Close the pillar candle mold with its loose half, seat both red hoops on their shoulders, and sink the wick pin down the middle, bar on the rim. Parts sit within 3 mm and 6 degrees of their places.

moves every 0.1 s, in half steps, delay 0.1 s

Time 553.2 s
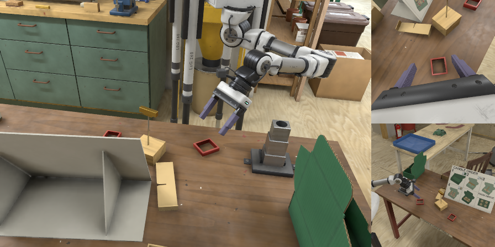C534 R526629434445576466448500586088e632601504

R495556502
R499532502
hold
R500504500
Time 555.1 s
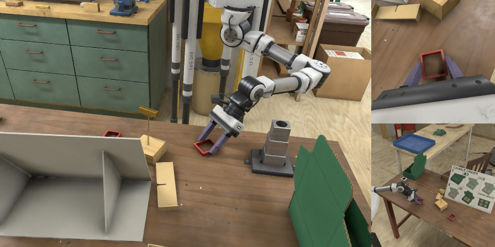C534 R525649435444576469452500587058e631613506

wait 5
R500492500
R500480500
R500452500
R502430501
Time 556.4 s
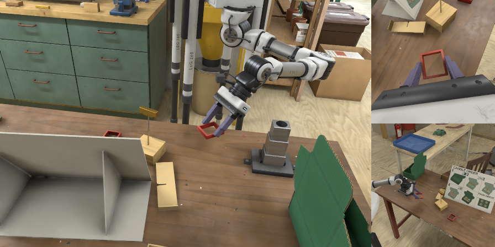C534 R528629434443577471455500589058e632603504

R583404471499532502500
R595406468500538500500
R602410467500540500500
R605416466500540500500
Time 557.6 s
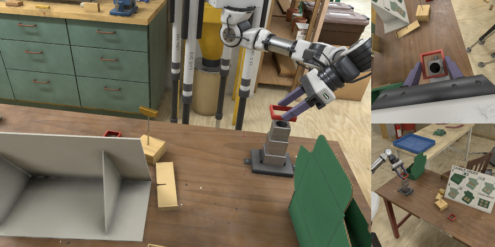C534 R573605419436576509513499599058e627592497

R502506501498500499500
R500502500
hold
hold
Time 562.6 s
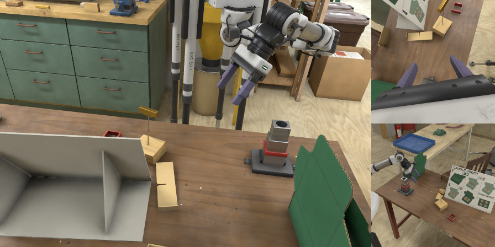C534 R532596425451586482464500593082e623577495

R374502522507456490500
R374502522507456490500
R374502522507458490500e394450448
R373500524508458493500e380470444
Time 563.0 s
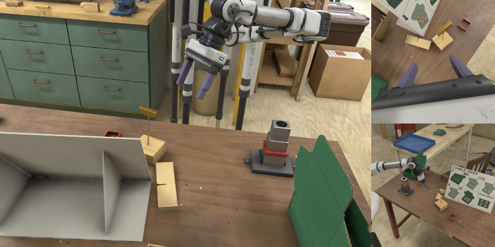C534 R506596430465590473438500578082e609563487

R375502525510456493500e370494442
R375502525510456492500e359492452
R374504527510456492500e350506457
R374514527510456493500e348506471
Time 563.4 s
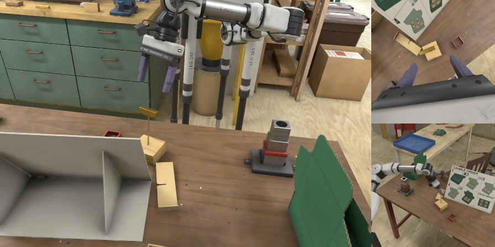C534 R481597435479593471417499556082e582559476

R376532528509458495500e352510484
R382558524509460495500
R394580522511464496500
R423596516507474499500
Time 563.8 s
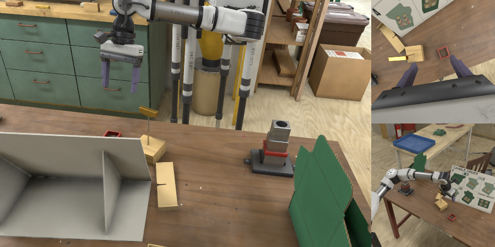C534 R456605441492596473405500530082e552561472

R452600509504484500500
R479600502
R494598499
R501596498499500502500
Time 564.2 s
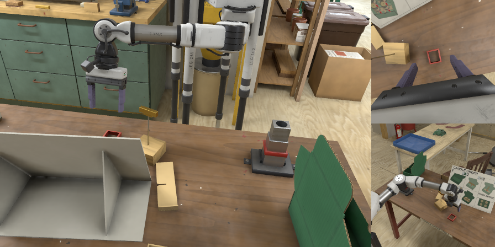C534 R447625443495597475402500520082e539570472

R503586499
R502564501
R500538500
R500514500500500500500
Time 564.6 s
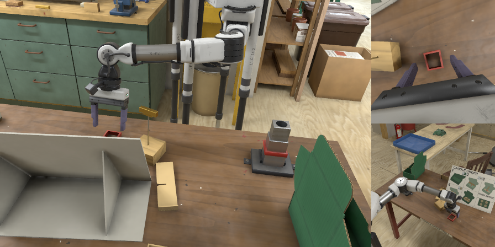C534 R447640443495597475402500520082e540578470

R500504500
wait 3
R502506501
R504516502
R504532502
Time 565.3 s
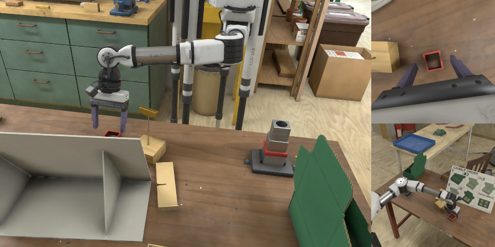C534 R447642443495597475402500520082e540579470

R502542501498500499460
R502538501498500499460
R501526503500500500460
R500512500
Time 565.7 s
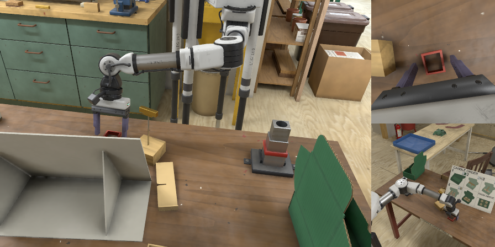C534 R448649443495596474402500520082e540582470

R500504500500500500460
R500500500500500500460
R500500500500500500490
R500500500500500500490
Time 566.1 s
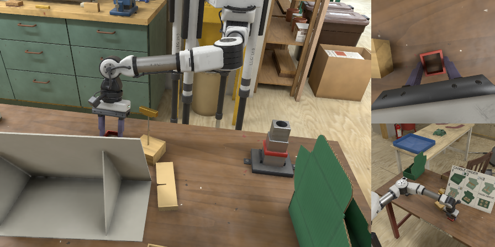C534 R448650443495597475402500520051e540583470

R500500500500500500490
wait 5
R500490500
R501478498
R507452499500498500500
R518428499500494500500
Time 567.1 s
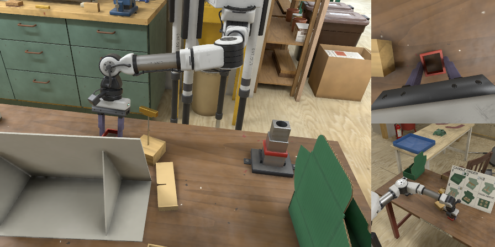C534 R448648443495597474402500520051e540582470

R541410501500486500500
R565406503500478500500
R586406504501470498500
R600406507501466498500
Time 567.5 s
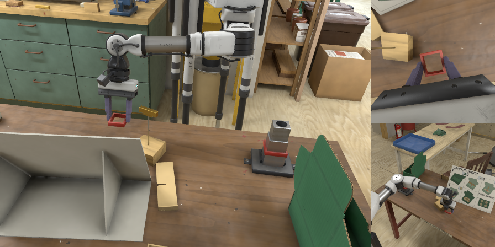C534 R458630443497596474400500509051e547573470

R608406513501464498500e585448512
R610406519501462498500
R611414521501462498500
R610426519501462498500
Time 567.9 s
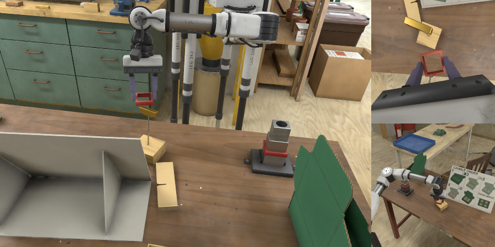C534 R479611445504596474401500483051e564562472

R609450516501462498500
R609474512503462499500
R608492504502462501500
R606498497500462500500e579498529
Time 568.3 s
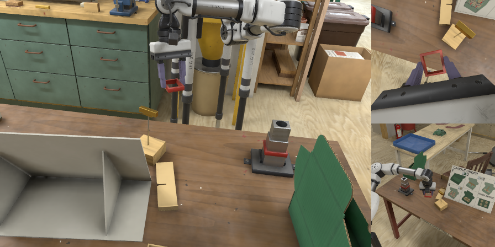C534 R501602448511597476409500459051e581554478

R603500489501462498500
R602500482501462498500
R600500473500462500500
R598500467500462500500
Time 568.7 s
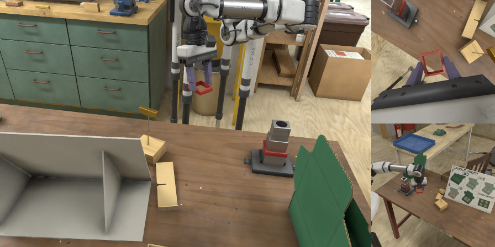C534 R522602445517597480423500436051e596554484

R595500459501462498500
R594500452501464498500
R592498447500464500500
R593500445500462500500
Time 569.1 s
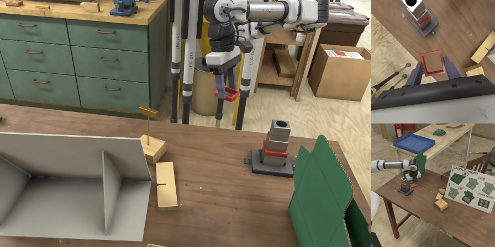C534 R541602437521597485442501419051e606554489

R591500444498462499500e522512510
R591502444498464499500
R591506449500464500500
R590512455500464500500
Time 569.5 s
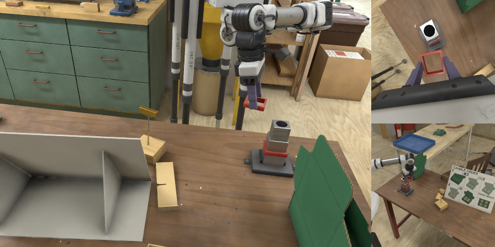C534 R559603425524597491465500406051e610556491

R577520465498470499500
R560524474498476499500
R540524485501486498500
R521520492500492500500
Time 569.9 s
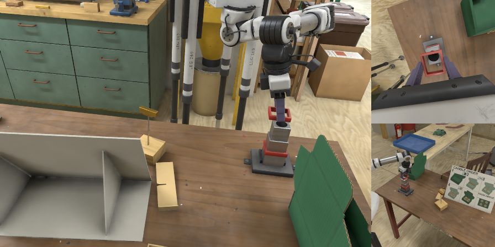C534 R574607419525597496485500401051e613558492

R506514496
R500508500
hold
hold
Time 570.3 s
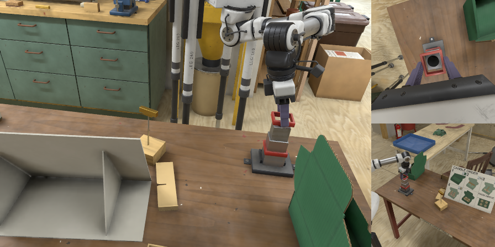C534 R576610418526597497487500401051e614560492

R500500500
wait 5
R502500501499500497500
hold
R503504499
R503510499
